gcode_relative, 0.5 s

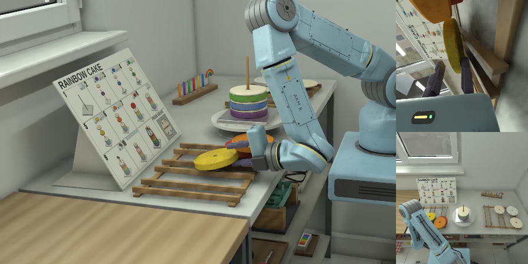R 394 282 41, 97 -9 -22, -22 0 -98, 33. Base. Camera -19 1576 570, 35 -88 -31, -94 -35 -5

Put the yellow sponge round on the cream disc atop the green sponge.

G91 G1 X0.0 Y0.0 Z0.0 A0.0 B0.0 C0.0 S22.9
